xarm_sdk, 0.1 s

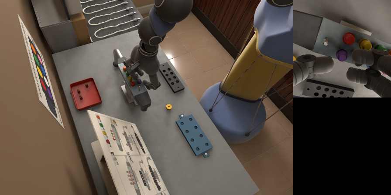R 570 -663 144, -5 -11 -99, -44 -89 12, 21, tips 0 -23 159, 15 22 161, -15 18 159. Base. Camera 992 -527 769, -49 -12 -86, -34 94 6
arm.set_servo_cartesian([569.9, -663.0, 144.2, 173.1, -0.2, -26.3])
arm.set_gripper_position(115)
arm.move_thumb(0.0, -23.2, 158.8)
arm.move_index(15.2, 22.2, 160.5)
arm.move_middle(-15.2, 17.6, 159.1)
base.move(0.0, 0.0, 0.0)

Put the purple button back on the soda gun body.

arm.set_servo_cartesian([570.0, -662.9, 144.4, 173.1, -0.2, -26.3])
arm.set_gripper_position(324)
arm.move_thumb(0.0, -41.2, 168.8)
arm.move_index(15.2, 42.2, 175.5)
arm.move_middle(-15.2, 45.6, 176.1)
